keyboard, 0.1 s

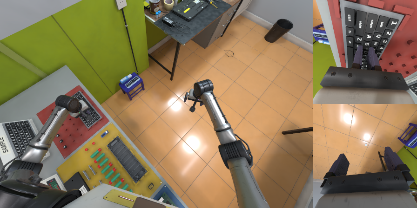R 239 713 300, 0 100 0, -97 0 26, 94. L -455 743 228, 0 100 0, -72 0 -69, 15. Camera 772, 0 93 36, 100 0 0

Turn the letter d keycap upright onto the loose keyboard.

L> f2 x6
